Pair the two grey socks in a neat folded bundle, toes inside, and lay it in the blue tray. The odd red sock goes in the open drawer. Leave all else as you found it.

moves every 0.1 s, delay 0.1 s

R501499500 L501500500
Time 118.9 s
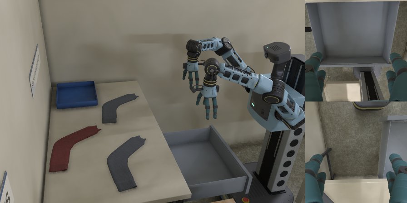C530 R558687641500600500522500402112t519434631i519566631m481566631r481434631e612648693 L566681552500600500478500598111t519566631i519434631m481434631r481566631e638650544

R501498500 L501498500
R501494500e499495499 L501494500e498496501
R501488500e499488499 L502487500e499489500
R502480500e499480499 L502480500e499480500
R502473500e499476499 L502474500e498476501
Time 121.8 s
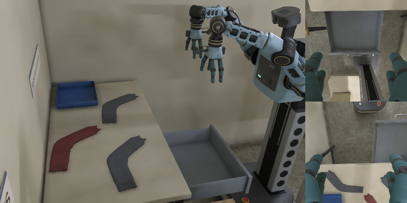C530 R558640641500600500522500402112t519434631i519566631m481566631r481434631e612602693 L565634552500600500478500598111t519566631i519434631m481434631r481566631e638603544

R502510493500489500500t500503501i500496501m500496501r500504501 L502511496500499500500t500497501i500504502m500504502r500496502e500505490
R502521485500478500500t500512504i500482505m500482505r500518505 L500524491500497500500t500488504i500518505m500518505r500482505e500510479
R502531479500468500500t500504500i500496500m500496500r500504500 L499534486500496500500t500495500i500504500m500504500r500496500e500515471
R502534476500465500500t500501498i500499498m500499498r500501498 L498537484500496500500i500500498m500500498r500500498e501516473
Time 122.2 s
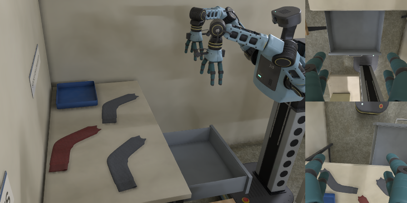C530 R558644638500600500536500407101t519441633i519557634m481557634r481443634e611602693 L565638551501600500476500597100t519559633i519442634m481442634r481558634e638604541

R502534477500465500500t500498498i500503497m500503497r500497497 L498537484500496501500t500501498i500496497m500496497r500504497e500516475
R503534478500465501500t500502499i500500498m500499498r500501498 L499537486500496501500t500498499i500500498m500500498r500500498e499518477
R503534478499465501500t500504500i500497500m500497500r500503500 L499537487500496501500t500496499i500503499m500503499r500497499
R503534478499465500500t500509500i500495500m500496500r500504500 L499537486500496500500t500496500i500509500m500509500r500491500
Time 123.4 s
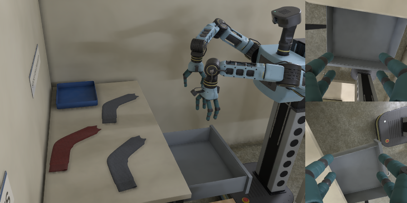C530 R559679615500600500600500501073t519455631i519545631m481545631r481455631e597617682 L562676535500600500463500593075t519546631i519455631m481455631r481545631e638620522

R502534478500465500500t500504500i500496500m500496500r500504500 L498537486500496500500t500495500i500505500m500505500r500495500e495524491
R502534478500465500500t500504500i500495500m500495500r500505500 L498537486500496500500t500495500e495522493
R502534478499465500500i500495500m500495500r500505500 L498537486500496501500t500495500i500505500m500505500r500495500e495518495
R502533479499465501500t500504500i500495500m500495500r500505500 L499537486500496501500t500495500i500505500m500505500r500495500
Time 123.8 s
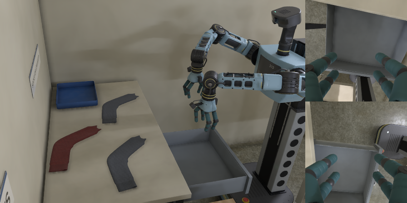C530 R559691608500600501591499541062t519461631i519538631m481538631r481462631e594624676 L561689530500600501459500591064t519540631i519460631m481460631r481540631e637627518

R503534479499465501500t500505500i500495500m500495500r500505500 L499537486499496501500t500495500i500505500m500505500r500495500
R502534479500465501500t500510500i500495500m500495500r500505500 L499537486499496500500t500495500i500510500m500510500r500490500
R502534478500465500500t500505500i500495500m500495500r500505500 L498537486500496500500t500495500i500505500m500505500r500495500
R502532479500467500500t500505500i500495500m500495500r500505500 L498535487500496500500t500495500i500505500m500505500r500495500
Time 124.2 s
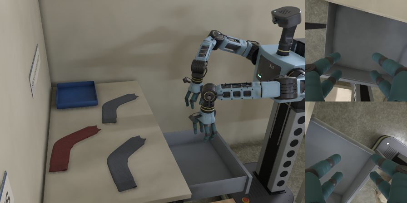C530 R560702600500600501568500574049t519468631i519533631m481533631r481467631e592631669 L560702526500600500454500589050t519534631i519467631m481467631r481533631e636632517

R502522485499477500500t500506498i500490498m500490498r500510498 L499525491t500495500i500504500m500504500r500496500
R502512493499487501500t500515496i500478494m500478494r500522494 Lt500491498i500515497m500515497r500485497
R501503499t500501500i500499500m500499500r500501500 Lt500499500i500502500m500502500r500498500
Ri500506501m500506501r500494501 Lt500501500
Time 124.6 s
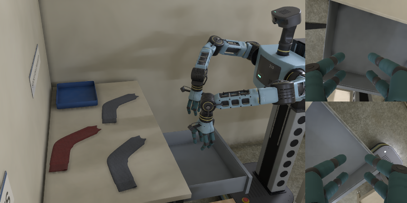C530 R560710595500600500547500588024t519479629i519519629m481519629r481481629e592637664 L560710522500600500452500588033t519526630i519476630m481476630r481524630e635637517

Rt500493502 Lt500502501
hold
hold
hold
R502498502 L502498502
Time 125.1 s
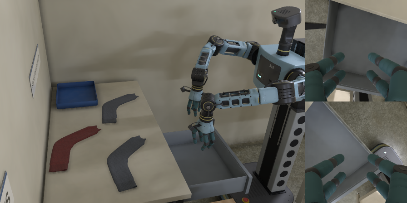C530 R560710595500600500546500589040t519472631i519528631m481528631r481472631e592637664 L560710522500600500452500588039t519528631i519472631m481472631r481528631e635637517

hold
hold
hold
hold
B502499499
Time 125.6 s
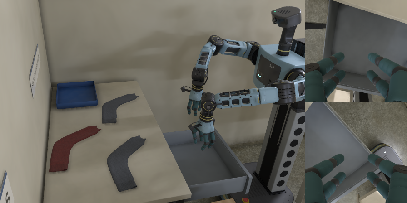C530 R560709595500600500546500589040t519472631i519528631m481528631r481472631e591637664 L560709523500600500452500588039t519528631i519472631m481472631r481528631e635637516

B506497496
L500499502 B513495492
B520492488
B527489484
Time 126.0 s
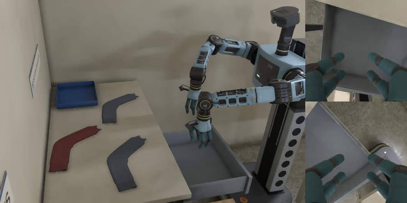C530 R557709598499600500548500588040t519472631i519528631m481528631r481472631e589637665 L555709525500600500453500588039t519528631i519472631m481472631r481528631e631637518

B533485480
B539483477
B544481474
B548479471
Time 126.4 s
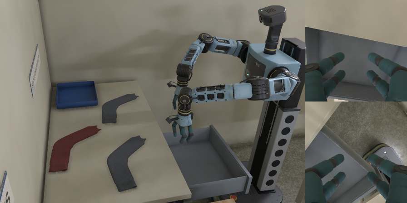C530 R539709609499600500553500585040t519472631i519528631m481528631r481472631e578637673 L533709536500600500459500591039t519528631i519472631m481472631r481528631e611637524

B551478469
B553477468
B554476467
B555475467
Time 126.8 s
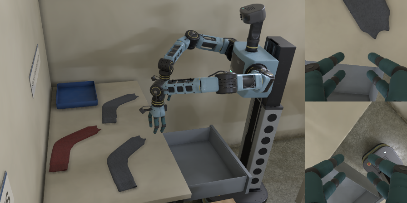C530 R515709627500600500560500580040t519472631i519528631m481528631r481472631e560637688 L503710555500600500467500594039t519528631i519472631m481472631r481528631e580637535

B555476467
B553476468
B551477469
B548479471
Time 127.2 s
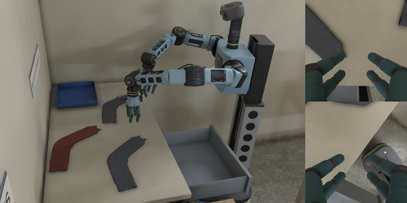C530 R492709649500600500568500574040t519472631i519528631m481528631r481472631e542637705 L473710579500600500476500597039t519528631i519472631m481472631r481528631e548637551

B544481473
B539483476
B534485479
B529488483
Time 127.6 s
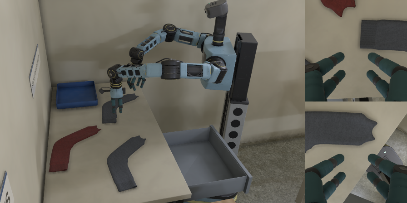C530 R475709668500600500573500568040t519472631i519528631m481528631r481472631e529637720 L451710599500600500484500599039t519528631i519472631m481472631r481528631e522637567

B522491487
B515494491
hold
hold
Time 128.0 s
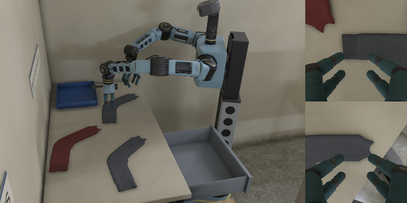C530 R468709677500600500576500566040t519472631i519528631m481528631r481472631e523637729 L441710609500600500487500599039t519528631i519472631m481472631r481528631e510637575

hold
hold
hold
hold
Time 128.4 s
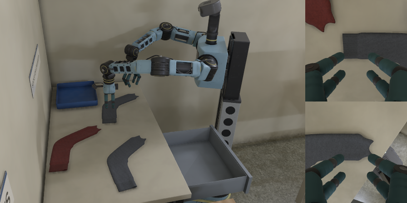C530 R469709676499600500575500566040t519472631i519528631m481528631r481472631e522637729 L442709608500600500487500599039t519528631i519472631m481472631r481528631e509637576

hold
hold
R502502501 L502502500
R499518502 L499517502
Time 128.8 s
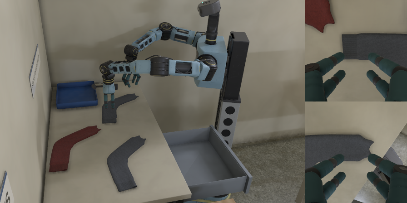C530 R468709676500600500575500566040t519472631i519528631m481528631r481472631e522637729 L442709609500600500487500599039t519528631i519472631m481472631r481528631e509637576

R497536504 L497535503
R496547504 L496546504
R496548504 L496548503
R498543502 L498542502
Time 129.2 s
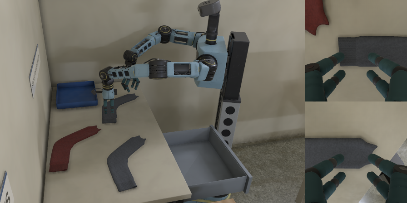C530 R467722677500600500575500566040t519472631i519528631m481528631r481472631e521645727 L440722610500600500487500599039t519528631i519472631m481472631r481528631e507644579

R501535502 L501535501
R502523501 L502522501
L502511500
hold
